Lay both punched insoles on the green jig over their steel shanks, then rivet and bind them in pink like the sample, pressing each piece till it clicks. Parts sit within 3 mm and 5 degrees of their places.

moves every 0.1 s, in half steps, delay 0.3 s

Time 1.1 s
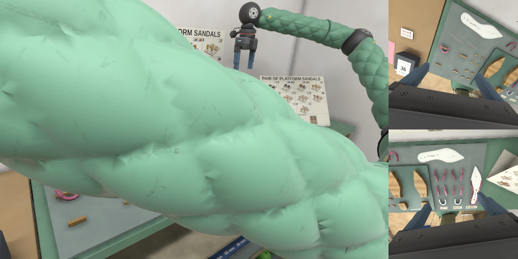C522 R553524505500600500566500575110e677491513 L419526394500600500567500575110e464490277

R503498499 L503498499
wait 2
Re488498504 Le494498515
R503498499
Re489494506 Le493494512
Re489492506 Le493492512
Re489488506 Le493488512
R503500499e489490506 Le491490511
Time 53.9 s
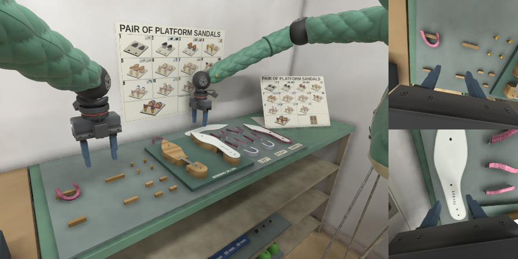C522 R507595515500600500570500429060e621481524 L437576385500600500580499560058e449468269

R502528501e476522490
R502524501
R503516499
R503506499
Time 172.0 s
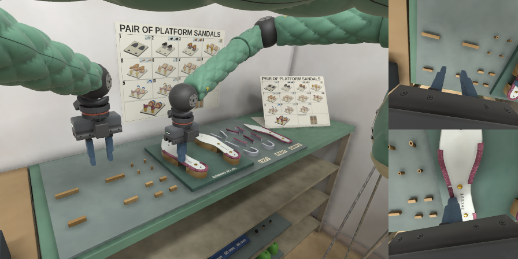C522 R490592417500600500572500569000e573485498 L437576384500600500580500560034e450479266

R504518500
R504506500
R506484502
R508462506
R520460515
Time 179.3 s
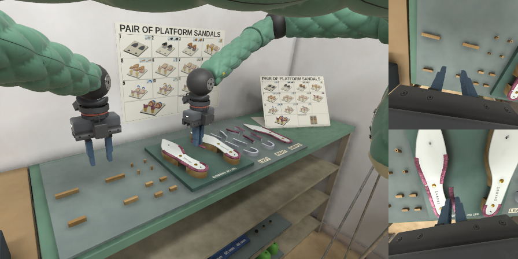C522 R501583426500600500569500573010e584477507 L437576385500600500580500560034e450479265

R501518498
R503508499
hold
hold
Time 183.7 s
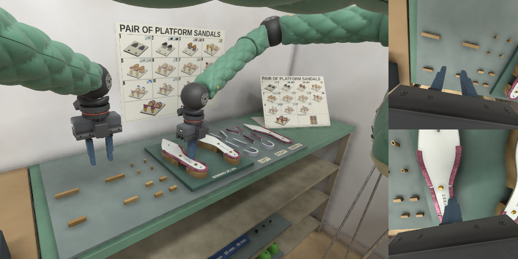C522 R499592423499600500569500572000e580484504 L437576384500600500580500560034e450479266

hold
R504520500
R504506500
R506484502e498492499
R508462506
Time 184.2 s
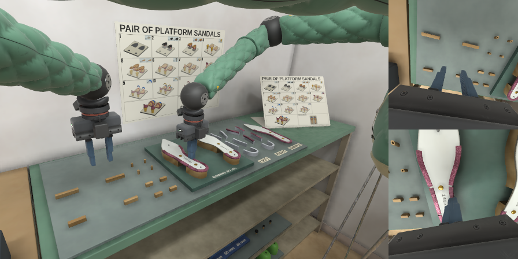C522 R499592423500600500569500572000e580484504 L437576385500600500580500560034e450479266

R520460515499502502500
R536474528500504500523
R555490549500506500500
R566496566500508500500
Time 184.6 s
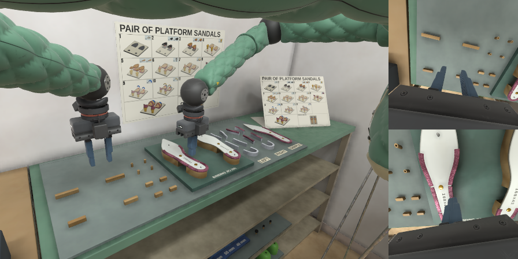C522 R500587425500600500570500572000e583479506 L437576385500600500580500560034e450479265

R576498577500510500500e580492546
R583498582500512500500e589492548
R583498582500512500500e596494544
R583500582500512500500e595498537
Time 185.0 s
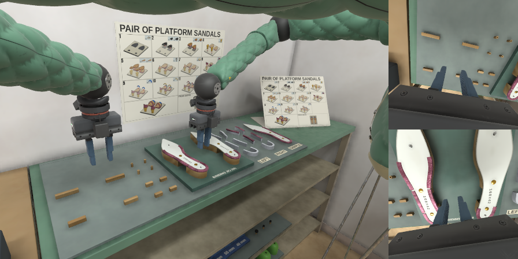C522 R514586438500600500574500567023e598477515 L437576385500600500580500560034e450479265

R584498580500512500500e598494534
R583498582501512498500
R583498582501510498500
R585500581500510500500
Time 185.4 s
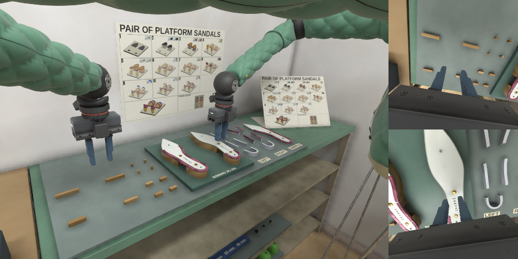C522 R531586455499600500580501560023e622474525 L437576384500600500580500560034e450479265

R581498581500512500500e606500516
R581500581500512500500e602496510
R576500577500510500500e597498506
R569504568501508498500e584504502
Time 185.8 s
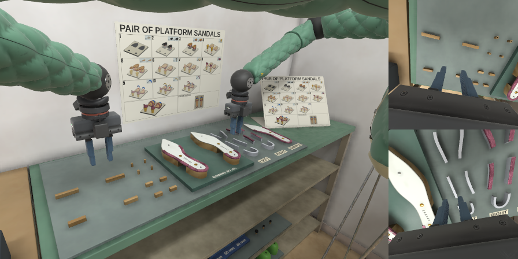C522 R549586473500600500584500554023e647473530 L437576385500600500580500560034e450479265

R553518550501506498500e552508500 Le497498518
R534532532500506500500e520514500
R518534518e500516500
R510538506
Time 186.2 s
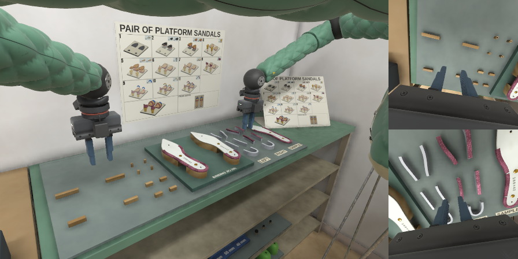C522 R563588487500600500588500548023e667474530 L437576384500600500580500560034e450480265

R502518501
R502504501
R503500499
hold
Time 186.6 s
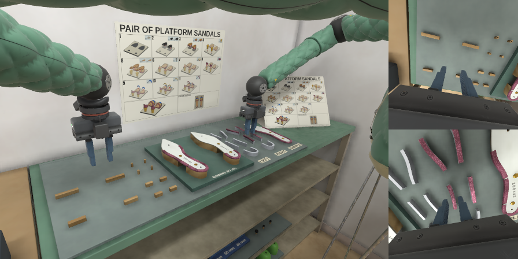C522 R565595490500600500588500547023e668477530 L437576385500600500580500560034e450480265

hold
hold
hold
hold
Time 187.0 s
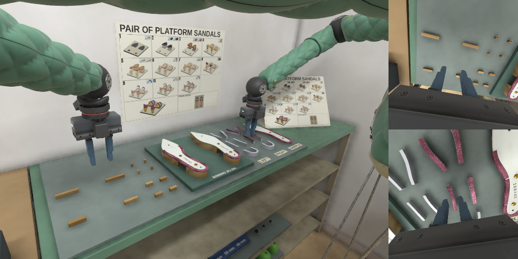C522 R565595490500600500588500547023e668477530 L437576385500600500580500560034e450480265

R503498499
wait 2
R503498497
R504500495
R503508497
R503514499
R503518499
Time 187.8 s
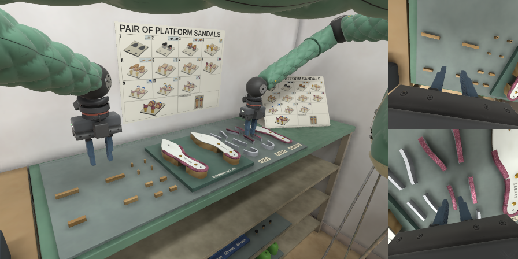C522 R566595489500600500588500547023e668477530 L437576385500600500580500560034e450480265

R502518501
R502512501
hold
hold
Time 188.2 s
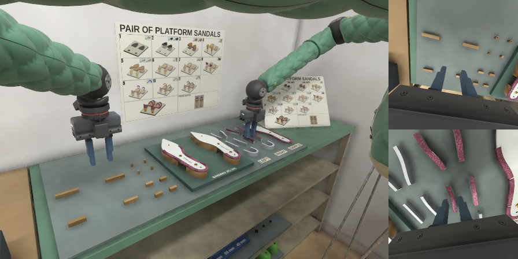C522 R566599489500600500588500547023e667478530 L437576385500600500580500560034e450480265

R501498498500500500484
hold
R503498499
hold
hold
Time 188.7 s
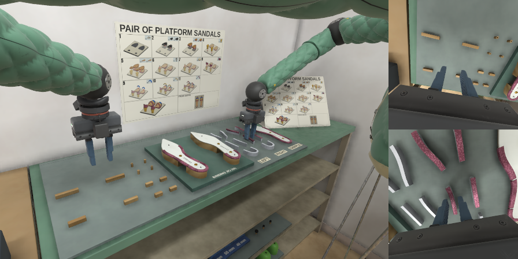C522 R566600489500600500588500547023e666479530 L437576385500600500580500560034e450480265

hold
R503498499500500500496
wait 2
R503490499
R501478498
R493452491e488480502
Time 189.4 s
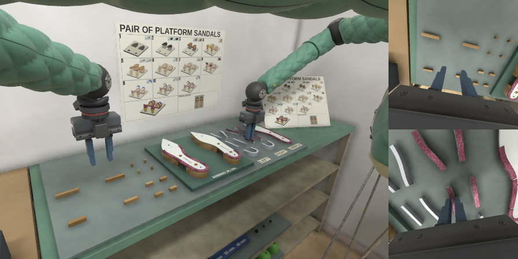C522 R566600489500600500589500547009e666479530 L437576385500600500580500560034e450480265

R483428478e478468500
R466422458e454466501
R452434439
R436456424
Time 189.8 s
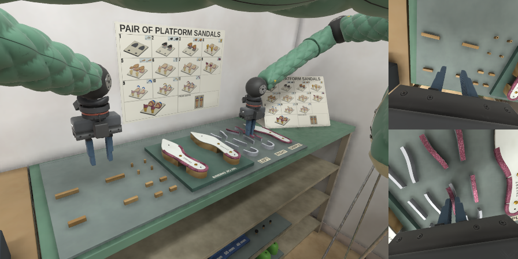C522 R563591487500600500588500547009e666475530 L437576385500600500580500560034e450479265

R433482416e386502492
R428492412e377504488 Le495506511
R427496411e377508484
R428494412
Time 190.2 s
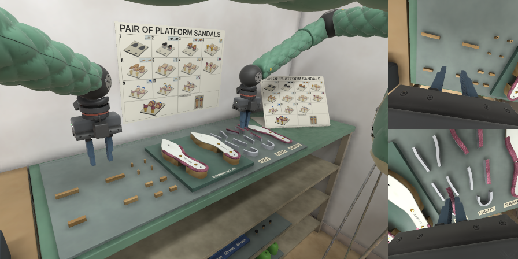C522 R551581472500600500588500547009e649471530 L437576385500600500580500560034e450480265

R434502414
R442508426
R453512441e416522474
R472524464e441520480
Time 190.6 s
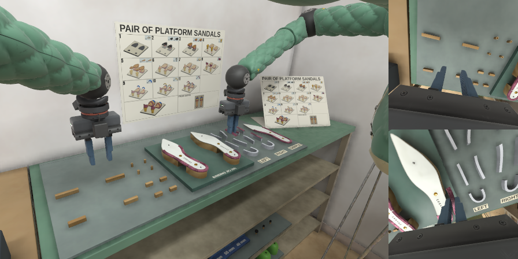C522 R535581453501600500589500546009e624473525 L437576385500600500580500560034e450478265

R486532481
R497528492
R501518498
hold
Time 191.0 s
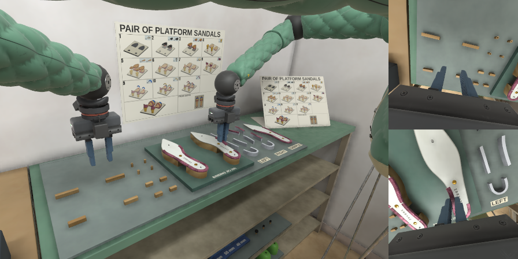C522 R527587444500600500589500547009e612477521 L437576385500600500580500560034e450479265

R502500501
R503498499
hold
hold
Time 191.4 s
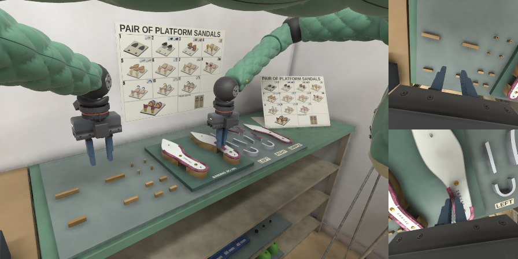C522 R527589444500600500589500547009e611479521 L437576385500600500580500560034e450479265

hold
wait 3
R500500500
R498502499
R499508497500498500500
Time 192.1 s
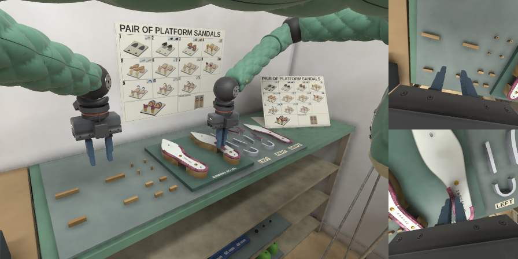C522 R527589444500600500588500547009e611479521 L437576385500600500580500560034e450479265

R503510499
R504508500
R504504502
hold
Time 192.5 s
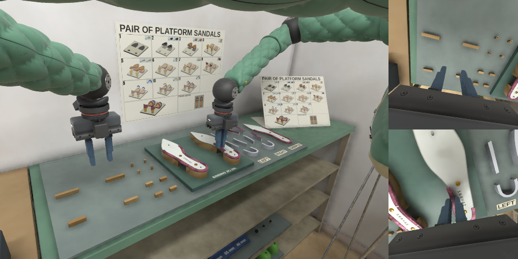C522 R526591444500600500588500547009e610480521 L437576385500600500580500560034e450479265

R504498502
hold
hold
hold
R504498500502500501510
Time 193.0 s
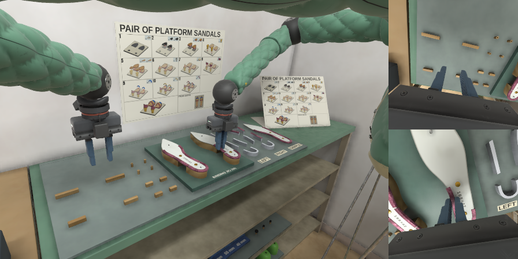C522 R526592444500600500588500547009e610481521 L437576385500600500580500560034e450479265

R504498500502500501507
hold
hold
R503494499
R503486499
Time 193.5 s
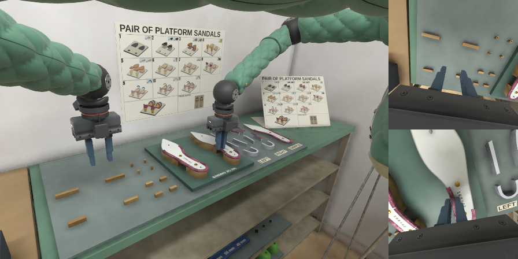C522 R526592444500600500588500547016e610481521 L437576385500600500580500560034e450479265

R503486499
R502492501
R502496501
R502496501500500500483
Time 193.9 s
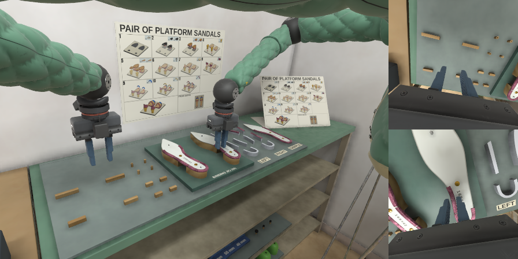C522 R526591444500600500588500547016e610480521 L437576385500600500580500560034e450479265

hold
R503498499
hold
hold
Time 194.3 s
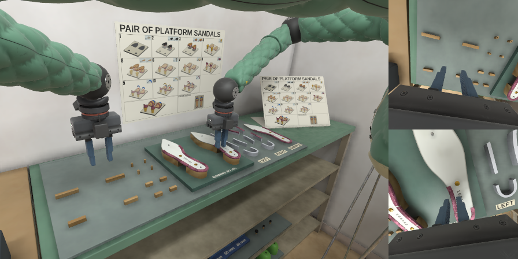C522 R526590444500600500588500547013e610480521 L437576385500600500580500560034e450479265

hold
R504500502
R504502502
R503508499
R503518499
R503522499
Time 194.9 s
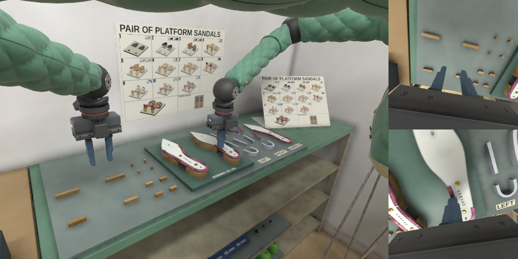C522 R526591444500600500588500547000e610480521 L437576385500600500580500560034e450479265

R504526502
R504528502
R504530502
hold
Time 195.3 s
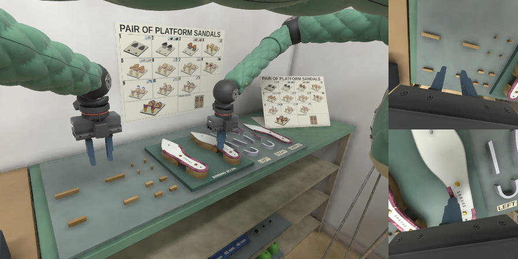C522 R526592444500600501588500547000e610481520 L437576384500600500580500560034e450479265

hold
hold
hold
R504520500
